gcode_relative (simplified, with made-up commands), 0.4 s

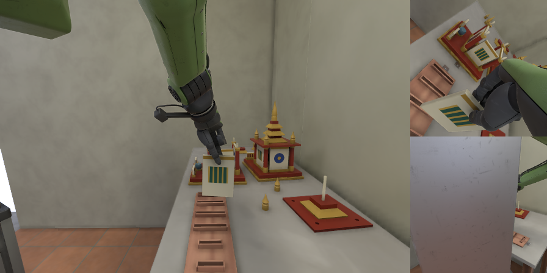R 284 -364 200, 14 -31 -94, 91 42 0, 3, tips 16 38 124, 25 55 125, 7 55 126, -10 36 63. Base. Camera -149 -566 354, 86 47 -19, 48 -88 -3

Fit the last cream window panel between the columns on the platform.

G91 G1 X53.5 Y4.7 Z69.2 A-0.5 B-3.6 C-7.7 S0.3
